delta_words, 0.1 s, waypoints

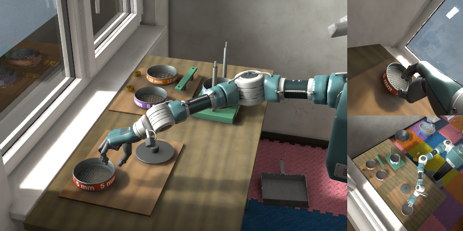R -190 965 1241, -27 96 1, -96 -27 2, 28, tips 15 25 124, 24 68 125, 6 69 125, -10 40 66, -21 39 60. Base. Camera 1052, 0 54 84, 100 0 0

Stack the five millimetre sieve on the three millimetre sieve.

R right 1 away 1 open 1t500500500i500500500m500500500r500500499l500500500 B500500500
